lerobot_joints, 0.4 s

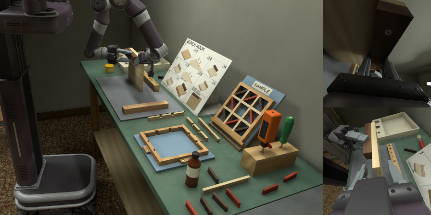R joints 5 83 11 55 -123 -73 33, 494 -50 171, -22 82 -53, 97 24 -3, 60. L joints -22 74 57 70 3 -111 -89, 440 46 172, 94 -33 -1, 1 0 100, 35. Torso joints 905. Base. Camera 323 -1449 637, 18 87 -45, 98 -17 6
{"right_j1.pos": 5.2, "right_j2.pos": 83.0, "right_j3.pos": 10.5, "right_j4.pos": 55.3, "right_j5.pos": -123.3, "right_j6.pos": -72.6, "right_j7.pos": 32.7, "right_grip.pos": 64, "left_j1.pos": -22.4, "left_j2.pos": 74.1, "left_j3.pos": 57.3, "left_j4.pos": 70.3, "left_j5.pos": 3.3, "left_j6.pos": -111.0, "left_j7.pos": -88.5, "left_grip.pos": 37, "t1.pos": 904.7, "forward.pos": 0.0, "left.pos": 0.0, "turn_left.pos": 0.0}

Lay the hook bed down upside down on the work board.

{"right_j1.pos": 5.0, "right_j2.pos": 83.1, "right_j3.pos": 10.6, "right_j4.pos": 55.2, "right_j5.pos": -123.1, "right_j6.pos": -72.4, "right_j7.pos": 32.6, "right_grip.pos": 64, "left_j1.pos": -22.4, "left_j2.pos": 74.1, "left_j3.pos": 57.2, "left_j4.pos": 70.3, "left_j5.pos": 3.3, "left_j6.pos": -110.7, "left_j7.pos": -89.0, "left_grip.pos": 26, "t1.pos": 904.6, "forward.pos": 0.0, "left.pos": -0.2, "turn_left.pos": 0.0}
